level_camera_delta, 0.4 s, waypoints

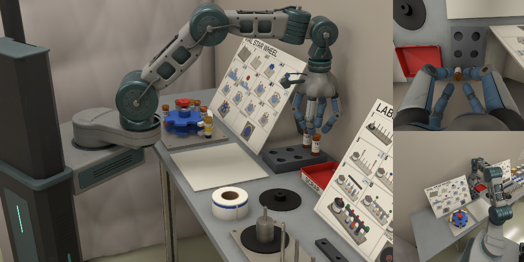R 306 569 1318, -1 100 0, 47 0 88, 35, tips 0 -27 158, 27 0 158, 0 27 158, -27 0 158. Base. Camera 687, -1 40 92, 100 4 0

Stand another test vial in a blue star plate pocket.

R506506502500500499501t500500500i500500500m500500500r500500500
